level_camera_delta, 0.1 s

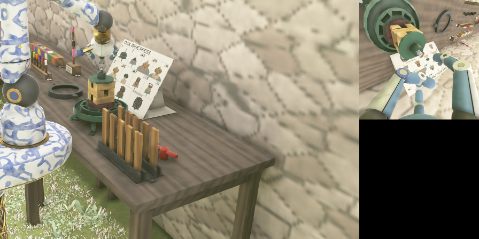R -273 476 1682, -10 76 65, -9 -65 75, 55, tips 0 24 110, 36 20 147, -36 21 147. Base. Camera 764, 3 39 92, 100 -8 0

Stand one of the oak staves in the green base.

R507504472490511507493t500444536i492496500m507496500 B500500500
